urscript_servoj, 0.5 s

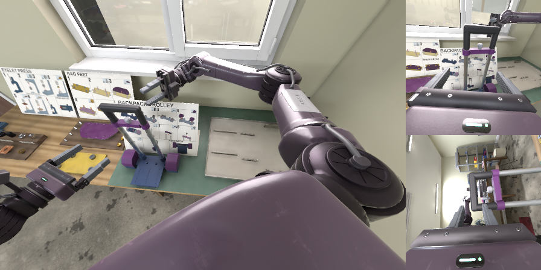R joints 80 41 -84 70 -36 79 -40, 549 -61 404, -34 94 0, -1 0 -100, 42. L joints 37 95 -65 130 7 16 -110, 465 169 327, 58 -78 -22, -80 -60 0, 110. Torso joints 759. Base. Head -30 54. Camera 119 -36 710, 50 -29 -81, -50 -87 0
servoj([1.3993, 0.7164, -1.4638, 1.2149, -0.6317, 1.3853, -0.6898]) # right
rq_move(159) # right
servoj([0.6384, 1.6554, -1.1413, 2.2722, 0.1223, 0.2761, -1.9177]) # left
rq_move(0) # left
set_torso([0.759])
set_base([0.000, 0.000, 0.0000])
set_head([-0.5253, 0.9436])

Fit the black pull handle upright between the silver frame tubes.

servoj([1.4333, 0.8516, -1.5110, 1.2895, -0.6454, 1.4596, -0.7147]) # right
servoj([0.6387, 1.6533, -1.1406, 2.2699, 0.1204, 0.2760, -1.9172]) # left
set_base([0.000, 0.000, 0.0005])
set_head([-0.5234, 0.9435])
